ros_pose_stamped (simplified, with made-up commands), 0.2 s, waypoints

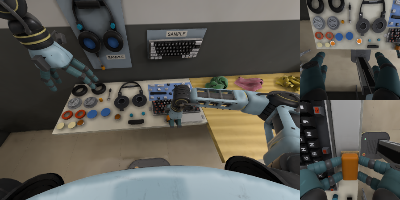R 354 -148 22, 0 0 -100, -100 0 0, 26, tips 19 -21 108, 19 21 108, -19 21 108, -19 -21 108. L 395 240 302, 0 0 -100, 0 -100 0, 112, tips 19 66 131, 19 -66 131, -19 -66 131, -19 66 131. Camera 124 -6 557, 57 -4 -82, -8 -100 0
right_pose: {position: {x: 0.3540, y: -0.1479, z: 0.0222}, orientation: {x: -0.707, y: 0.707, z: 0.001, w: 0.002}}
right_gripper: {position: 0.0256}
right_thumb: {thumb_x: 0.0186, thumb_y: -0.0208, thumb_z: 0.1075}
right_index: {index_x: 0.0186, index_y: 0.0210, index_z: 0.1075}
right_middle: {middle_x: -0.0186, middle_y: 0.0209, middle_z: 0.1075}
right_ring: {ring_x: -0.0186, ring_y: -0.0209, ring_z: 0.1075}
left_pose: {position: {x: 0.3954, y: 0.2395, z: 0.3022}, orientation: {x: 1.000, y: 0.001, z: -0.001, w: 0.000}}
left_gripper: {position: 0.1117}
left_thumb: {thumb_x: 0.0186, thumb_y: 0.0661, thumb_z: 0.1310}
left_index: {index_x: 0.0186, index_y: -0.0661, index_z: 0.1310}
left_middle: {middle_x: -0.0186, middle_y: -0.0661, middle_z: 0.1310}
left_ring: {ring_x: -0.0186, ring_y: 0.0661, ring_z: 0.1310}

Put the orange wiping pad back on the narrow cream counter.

right_pose: {position: {x: 0.3541, y: -0.1466, z: 0.0303}, orientation: {x: -0.707, y: 0.707, z: 0.001, w: 0.001}}
right_gripper: {position: 0.0108}
right_thumb: {thumb_x: 0.0186, thumb_y: -0.0117, thumb_z: 0.1017}
right_index: {index_x: 0.0186, index_y: 0.0060, index_z: 0.0984}
right_middle: {middle_x: -0.0186, middle_y: 0.0060, middle_z: 0.0984}
right_ring: {ring_x: -0.0186, ring_y: -0.0059, ring_z: 0.0983}
left_pose: {position: {x: 0.3958, y: 0.2396, z: 0.3020}, orientation: {x: 1.000, y: 0.001, z: -0.001, w: 0.000}}
